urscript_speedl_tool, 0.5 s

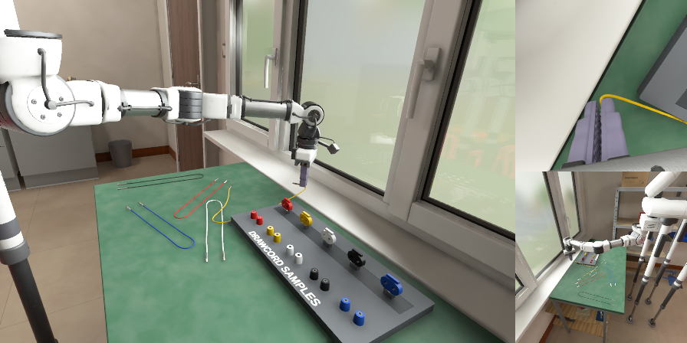R 160 382 877, -1 100 0, -35 0 -94, 3. Base. Camera 452, 1 37 93, 100 -3 0

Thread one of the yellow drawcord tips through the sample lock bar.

speedl(in_tool([0.144, 0.174, 0.013, 0.00, 0.01, -1.30]), a=5)
rq_move(255)
set_base([0.000, 0.000, 0.000])
